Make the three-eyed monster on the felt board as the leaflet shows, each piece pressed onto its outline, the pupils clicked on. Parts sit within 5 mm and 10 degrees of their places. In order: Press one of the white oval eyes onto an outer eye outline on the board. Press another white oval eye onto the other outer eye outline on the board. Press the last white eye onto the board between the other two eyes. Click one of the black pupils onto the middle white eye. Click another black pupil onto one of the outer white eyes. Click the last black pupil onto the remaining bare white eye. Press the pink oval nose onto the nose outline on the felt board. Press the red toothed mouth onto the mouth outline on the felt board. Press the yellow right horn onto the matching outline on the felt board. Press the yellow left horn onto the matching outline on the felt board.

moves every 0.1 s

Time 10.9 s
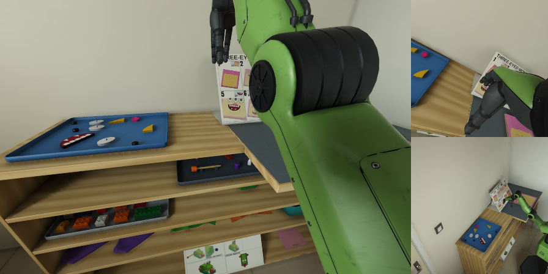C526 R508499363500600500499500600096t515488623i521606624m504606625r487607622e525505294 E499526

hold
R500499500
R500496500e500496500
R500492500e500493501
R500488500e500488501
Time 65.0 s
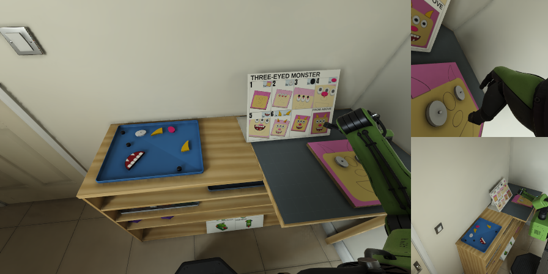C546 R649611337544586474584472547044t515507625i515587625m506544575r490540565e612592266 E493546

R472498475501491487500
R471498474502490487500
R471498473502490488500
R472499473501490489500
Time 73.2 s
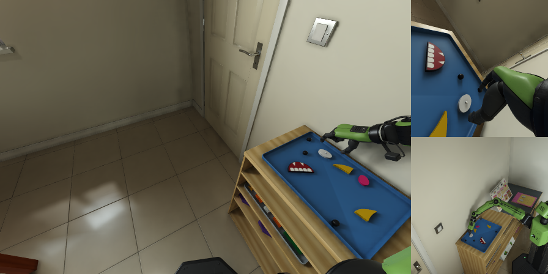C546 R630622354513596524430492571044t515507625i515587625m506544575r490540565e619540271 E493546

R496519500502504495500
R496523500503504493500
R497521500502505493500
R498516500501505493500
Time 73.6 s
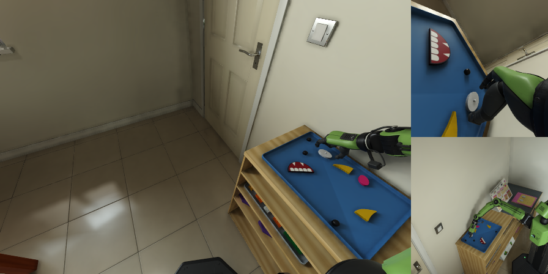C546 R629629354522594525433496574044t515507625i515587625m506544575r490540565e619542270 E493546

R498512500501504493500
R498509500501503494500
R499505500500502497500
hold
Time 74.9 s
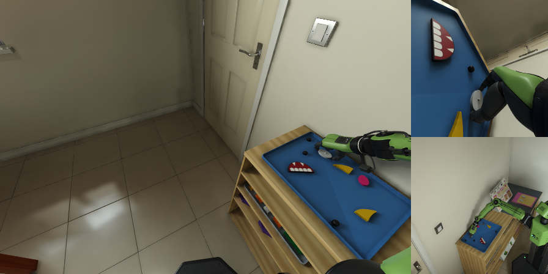C546 R629633354529592525436500577036t514510624i515580625m506544575r490540565e619542271 E493546

Rt501504500i501495500
Rt501504500i501495500
Rt501500500i500498500
R500501499t501504500i501496500m500500499
R500500499500500501500t501506500i501494500m500500497r500500497
R500499499
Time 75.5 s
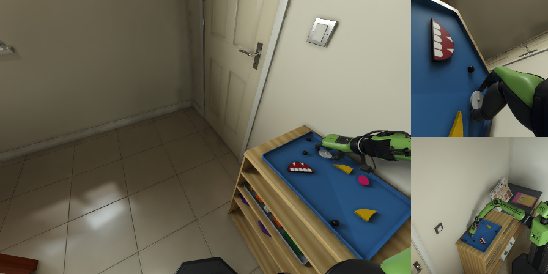C546 R629633354529592525436499577032t514513624i515577626m506544573r490540564e619542271 E493546

R500496499500498503500t501507500i501493499m500500497
R501490500499497505500m500500497r500500497
R501479503498495508500
R500468506497494510500m500500497r500501498
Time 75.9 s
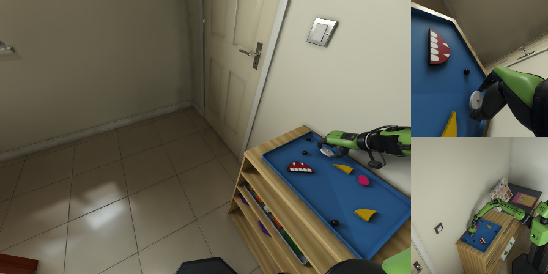C546 R629627355520595525432495573032t515513625i515576625m506544569r490540560e619541271 E493546

R496458510497495510500
R492451513497496510500
R489448515496497508500m500500498r500501499
R488447513496498507500
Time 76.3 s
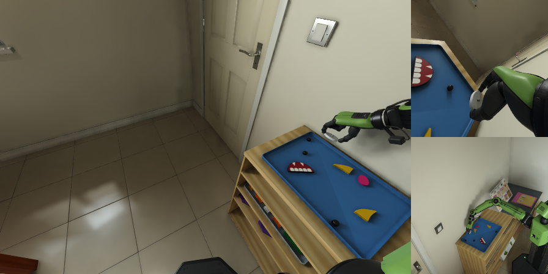C546 R625607360506598521429490570032t515513625i515576625m506544567r490542559e616534274 E493546

R487447512496499507500
R487447509496500506500
R488447507496500505500
R488447505496500505500
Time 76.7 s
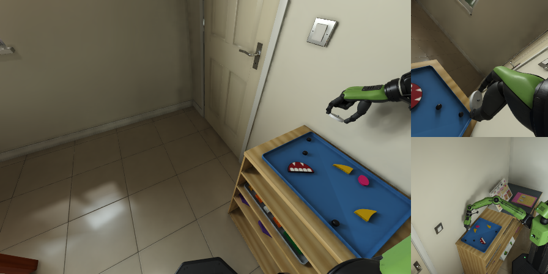C546 R620586363498599515430488570032t515513625i515576625m506544566r490542559e611525278 E493546

R489446502496501505500
R491446499496501504500
R493446496496501504500
R494446493495502503500
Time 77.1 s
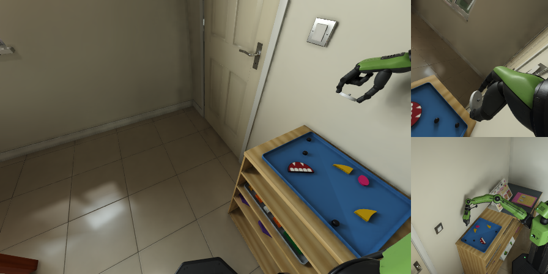C546 R617564363492599509432488572032t515513625i515576625m506544566r490542559e606517280 E493546

R494446491495502503500
R493447490495502502500
R493448488496502502500
R493448486496503501500
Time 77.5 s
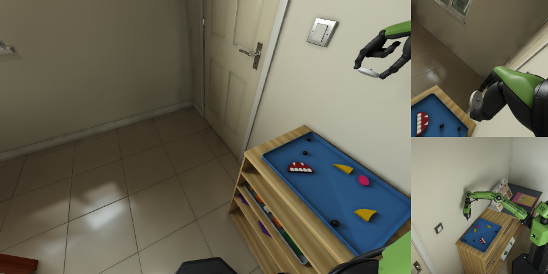C546 R614544359490599504434490574032t515513625i515576625m506544566r490542559e601510281 E493546

R492449485496503501500
R491453485496503500500
R492462487497503500500
R494473490498502500500
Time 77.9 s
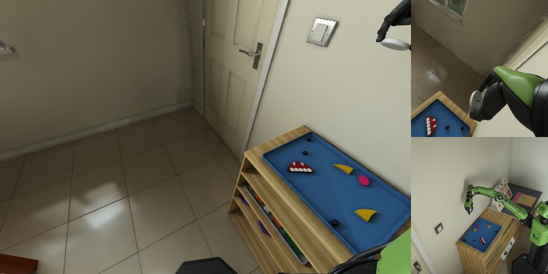C546 R611524352490599500438494578032t515513625i515576625m506544566r490542559e596504282 E493546

R497487494
R499496498499500500500
hold
hold
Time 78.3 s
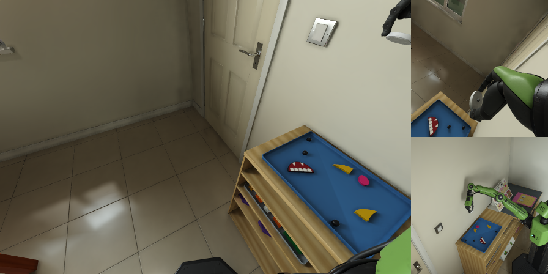C546 R611522351490599499438495578032t515513625i515576625m506544566r490542559e595503282 E493546

hold
hold
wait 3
B500500499
B500500494
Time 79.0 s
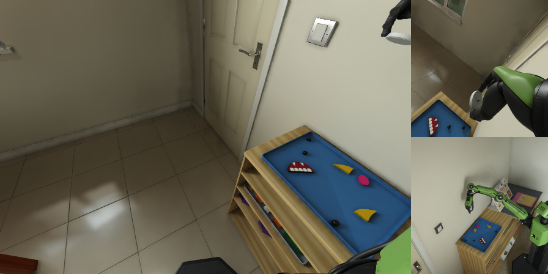C546 R611522351490599499438495578032t515513625i515576625m506544566r490542559e595503282 E493546

B500500485
B500500476
R501499499 B500500468
B500500461
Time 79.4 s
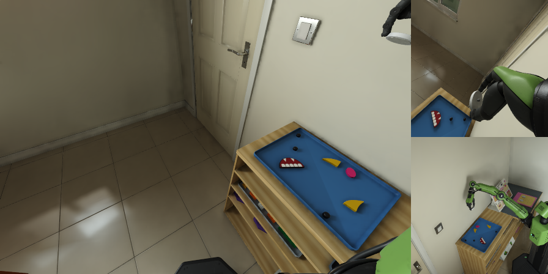C546 R611522351490599499438495578032t515513625i515576625m506544566r490542559e595503282 E493546

R501500499 B500500453
B500500447
B500500441
R500499499 B500500435
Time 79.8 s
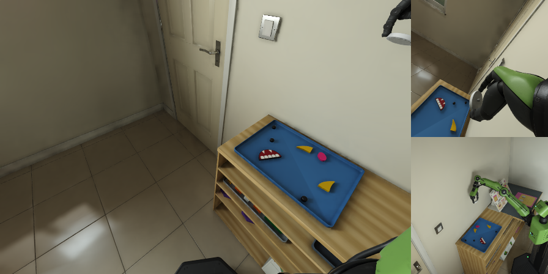C546 R611522351490599499438495578032t515513625i515576625m506544566r490542559e595503282 E493546

R500499499 B500500429
B500500424
B500500421
B500500418
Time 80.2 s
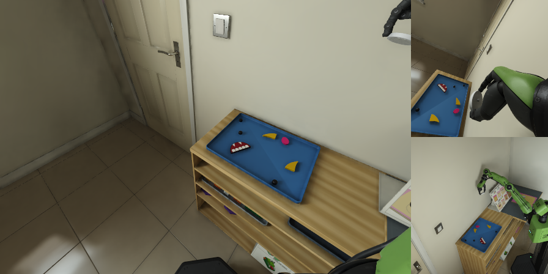C546 R611522351489599499438495578032t515513625i515576625m506544566r490542559e595503282 E493546

B500500415
R500499500 B500500412
B500500411
B500500411
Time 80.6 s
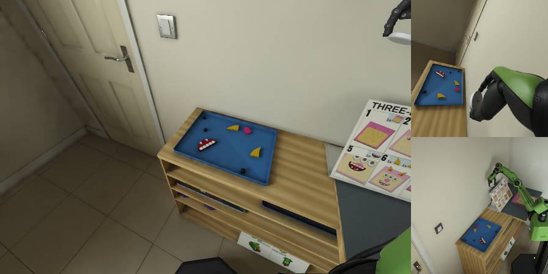C546 R611522351490599499438495578032t515513625i515576625m506544566r490542559e595503282 E493546

B500500412
B500500412
B500500414
B500500417
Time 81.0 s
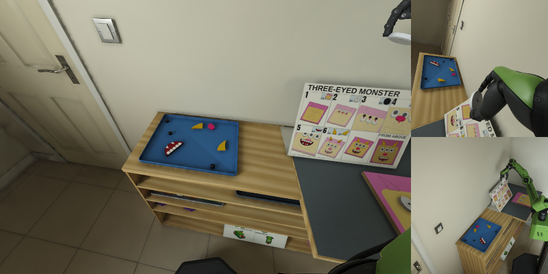C546 R611522351490599499438495578032t515513625i515576625m506544566r490542559e593503285 E493546

B500500421
B500500425
B500500430
B500500435
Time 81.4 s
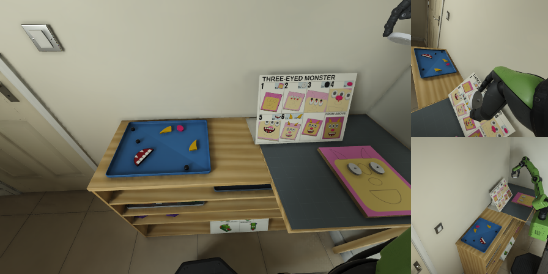C546 R611522351490599499438494578032t515513625i515576625m506544566r490542559e594503284 E493546

R499500500 B500500441
B500500447
B500500454
R498499501 B500500462
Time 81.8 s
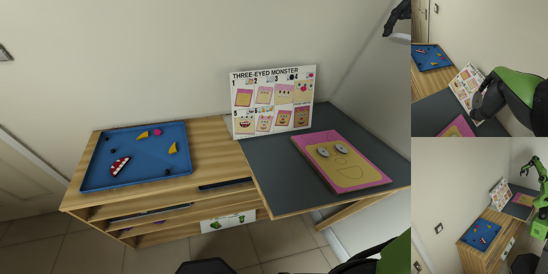C546 R611522351489599499438494578032t515513625i515576625m506544566r490542559e595503282 E493546

B500500470
B500500478
R499500501 B500500485
R498500501
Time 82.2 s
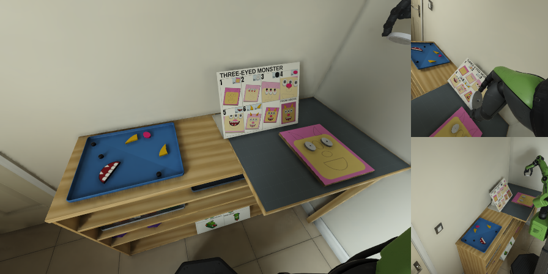C546 R611522351490599499438494578032t515513625i515576625m506544566r490542559e595503282 E493546

hold
R499500501
hold
hold
hold
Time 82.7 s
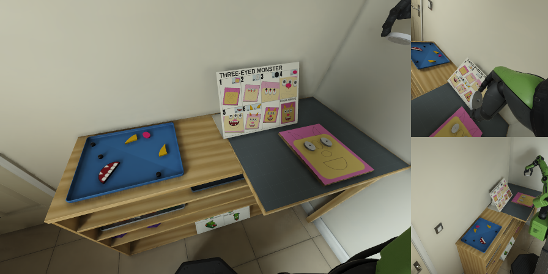C546 R610522352490599499438495578032t515513625i515576625m506544566r490542559e595503282 E493546

R502507504501500500500
R504516509
R507529515502501500500
R509537519503502500500
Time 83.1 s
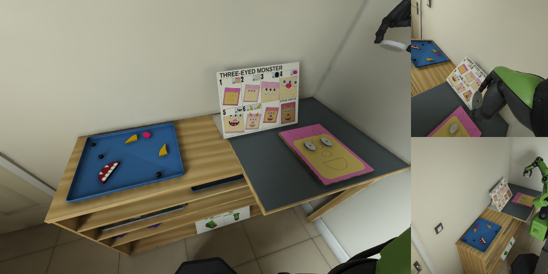C546 R612526354490599500438494578032t515513625i515576625m506544566r490542559e597505282 E493546

R510544521504502500500
R510546521505503499500
R509547520505503498500
R508547519505503498500
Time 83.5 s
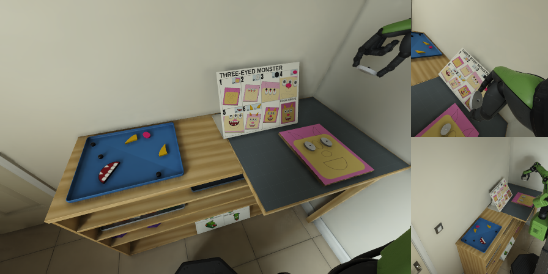C546 R615544362490599506441490580032t515513625i515576625m506544566r490542559e601511282 E493546

R508548517505504497500
R507549516505504497500
R506549514505504496500
R506550512505504495500
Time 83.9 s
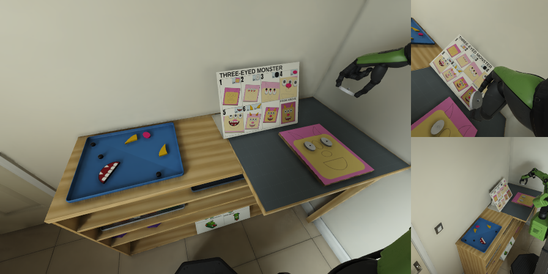C546 R619567370496599513445487582032t515513625i515576625m506544566r490542559e605517281 E493546

R505550511505505494500
R504551509505506494500
R503551506505506493500
R503551503504507492500
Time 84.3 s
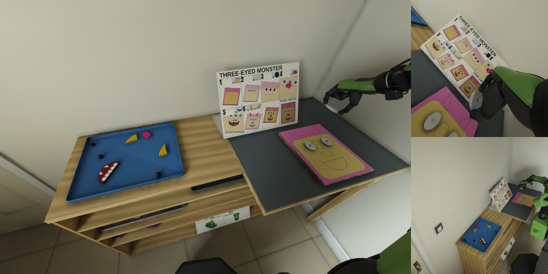C546 R621588374505598520450486586032t515513625i515576625m506544566r490542559e609523281 E493546

R502550500504507492500
R501548497504508492500
R500544494504507491500
R499539492503507491500
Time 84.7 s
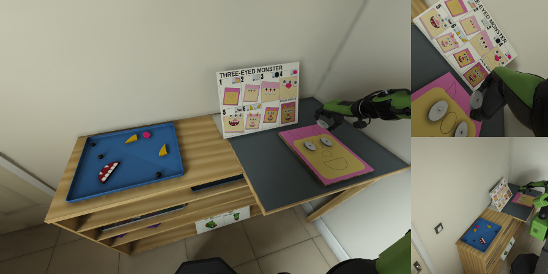C546 R622608373519595523458486590032t515513625i515576625m506544566r490542559e611528280 E493546

R499530493502506493500
R499520494501504495500
R500509497
R500503499500501499500
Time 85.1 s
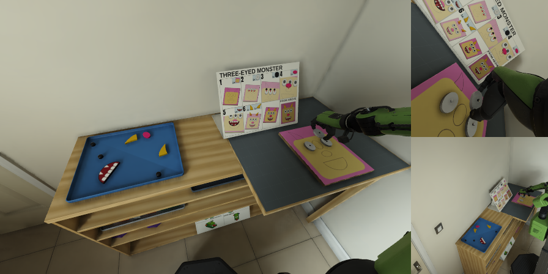C546 R622617370527593524462488592032t515513625i515576625m506544566r490542559e612531280 E493546

hold
hold
hold
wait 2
R501499500
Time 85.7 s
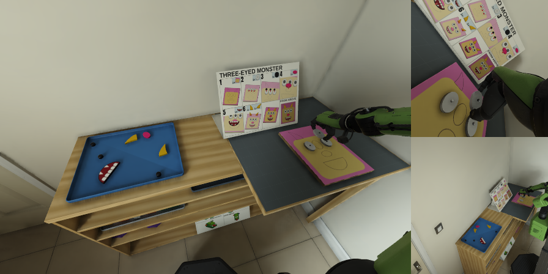C546 R623617371527593523463488592032t515513625i515576625m506544566r490542559e612531280 E493546

hold
hold
hold
R502505497499501500500
R505511495498502500500
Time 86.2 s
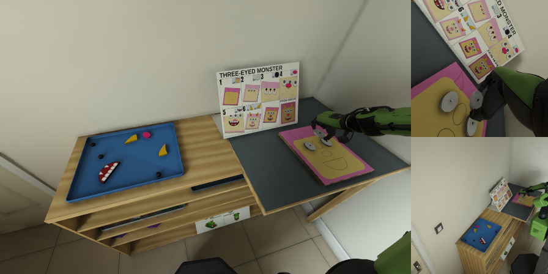C546 R623617371527593523463488592032t515513625i515576625m506544566r490542559e612531280 E493546

R508519493496504500500
R508522494494505499500
R505521496494505497500
R501516499496504496500
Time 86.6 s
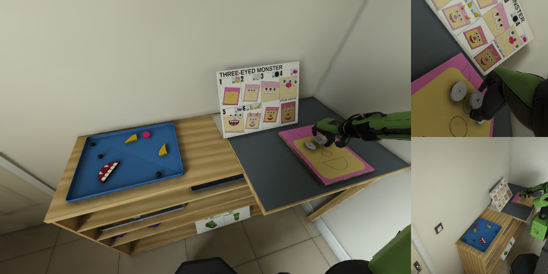C546 R626626367530594515469495595032t515513625i515576625m506544566r490542559e610533284 E493546

R499512500497503497500
R499510500498502498500
R500506501
hold
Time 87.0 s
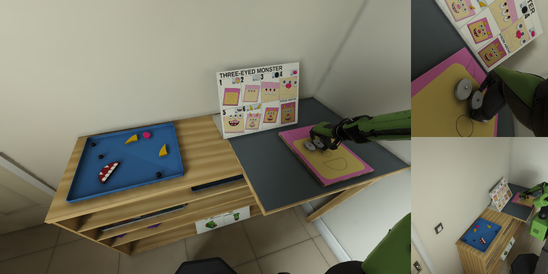C546 R626630367534593511472499596032t514513625i515575625m506544566r490542559e608534288 E493546

R499501500500500500500
hold
Rt502506500i500496500
R500500499t501502500i500499500
Rt500499500i500501500
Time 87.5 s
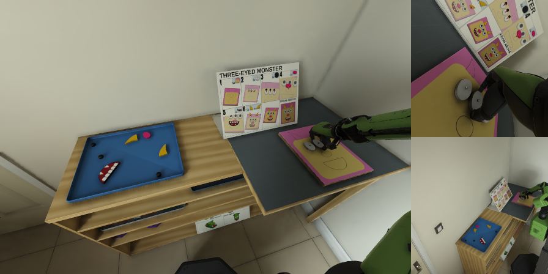C546 R626630368534593510472500596032t514512625i515575625m506544566r490542559e607534289 E493546

R501499498501499501500t500498500i500502500
R501498496t500496500i500504500
R501495497502498502500t500496500i500504500
R500491499502498502500t500499500i500506500m500500504r500499503
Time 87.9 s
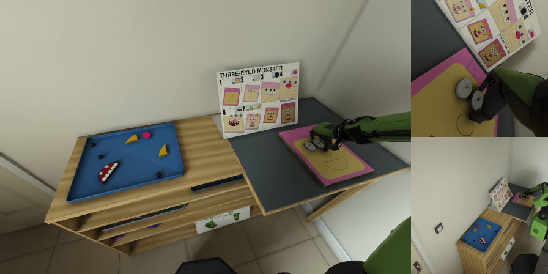C546 R626629366533594512470498596038t514509625i515580625m506544566r490542559e609534286 E493546

R500491500502498502500t501501500m500500506r500499505
R500492500502499501500i500503500m500500506r500499505
R500496500501499501500m500500504r500499504
R500498500
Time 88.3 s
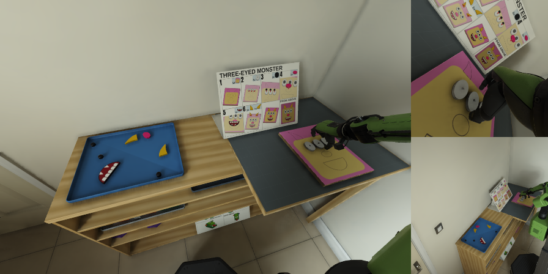C546 R626626367530594515469495595039t515510625i515584625m506543573r490540565e611534283 E493546

hold
Rm500500501
Rt500503500i500496500
Rt500511500i500488500
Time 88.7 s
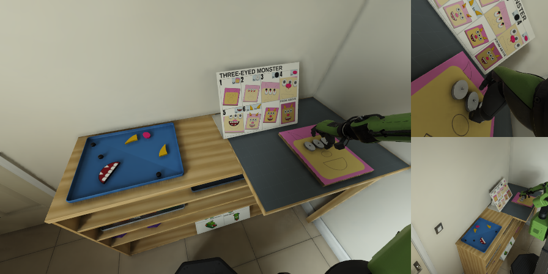C546 R626626367530594515469495595036t515511625i515582626m506543574r490540566e611534283 E493546

Ri500488500
Rt500510500i500489500
Rt500503500
Rt500503500
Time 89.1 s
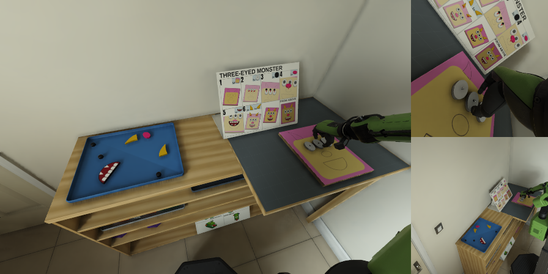C546 R626626367530594515469495595019t515522625i515569626m506543574r490540566e611534283 E493546

Rt500500499i500498499
Rt501507498i501493498m500500499r500500499
Rt500503500i500499500m499500500r501500500
Rt500505499i500496499
Rt500511498i501489498m500500497r500501498
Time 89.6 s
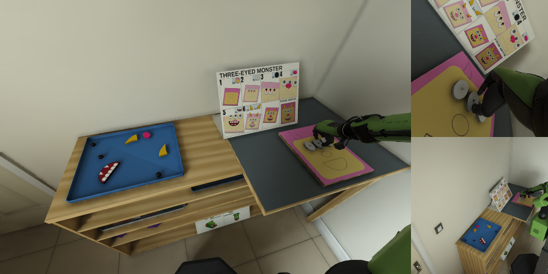C546 R626626367530594515469495595013t515526624i515566625m506543574r490540565e611534283 E493546

Rt500499501i500503501m500500501r500500501
hold
hold
hold
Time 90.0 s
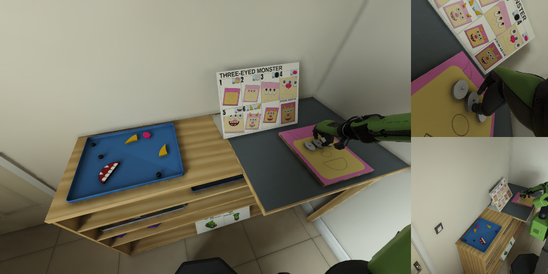C546 R626626367530594515469495595014t515526625i516568626m506543575r490540566e611534283 E493546

hold
hold
R499503500500501499500
R499507500499502499500
R499512500497502498500
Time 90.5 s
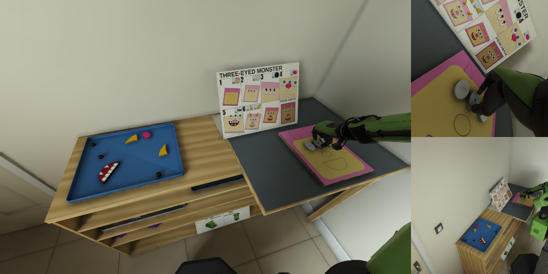C546 R626627367532594513470496595016t515525625i516568626m506543575r490540566e610534285 E493546

R499514499497502498500
R500514498t501501500
hold
R503513496498500501500
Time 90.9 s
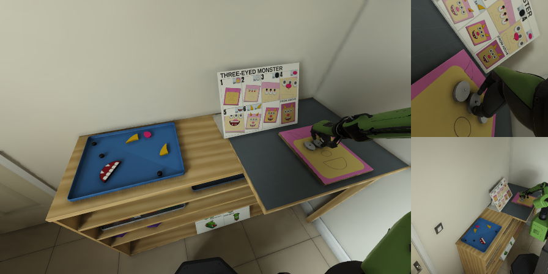C546 R627627369534593512472498596017t512522625i515566625m506543575r490540566e609533290 E493546

Rt504504499
Rt505505499i500503500
R503511494500499502500t505504500i500506501
R503503495501498503500t505505500i499507501
